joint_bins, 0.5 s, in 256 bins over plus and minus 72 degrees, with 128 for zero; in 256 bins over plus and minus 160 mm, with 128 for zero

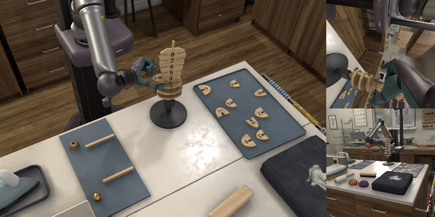R joints 14 36 2 89 -132 -103 -29, 481 88 1091, 24 83 -50, -96 28 0, 65, tips 15 -8 124, 15 101 125, 6 43 74, -10 41 65, -22 39 59. Torso joints 713. Base. Camera 1255 -357 1950, -56 34 -75, 51 86 1

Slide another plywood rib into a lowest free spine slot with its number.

137 130 121 125 138 123 145 189 128 128 128 128 129 128 128 128 128 128 127 129 128 128 128 128 128 128 128
